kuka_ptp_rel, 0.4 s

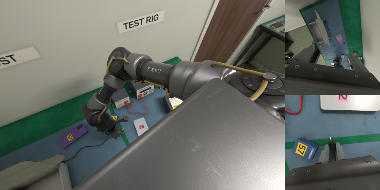R joints 72 -4 -128 88 -63 -15 -82, 379 -78 16, -1 -18 -98, -100 4 0, 23. L joints 137 35 -124 112 -72 33 -150, 480 281 482, 0 0 -100, 76 -65 0, 110. Torso joints 887. Base. Camera 106 -43 770, 43 -34 -84, -62 -79 0

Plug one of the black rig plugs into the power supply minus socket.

R: PTP_REL {A1 -0.16, A2 0.05, A3 -0.05, A4 0.09, A5 0.32, A6 -0.48, A7 0.04}
R: GRIP(0.0)
L: PTP_REL {A1 0.00, A2 0.06, A3 -0.04, A4 -0.03, A5 -0.01, A6 -0.01, A7 -0.09}
